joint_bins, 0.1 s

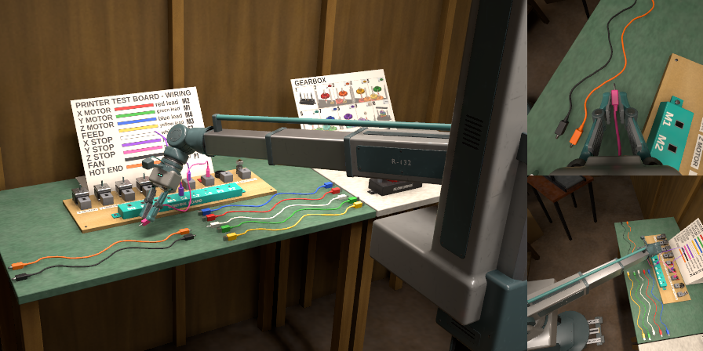R joints -25 79 203 190 38 -80 81, 752 487 859, -24 56 -79, 89 45 4, 11. Torso joints 708. Base. Camera -798 1046 1691, 79 -47 -40, -49 -87 4

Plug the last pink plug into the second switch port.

130 131 124 124 117 118 108 0 128 128 128 128
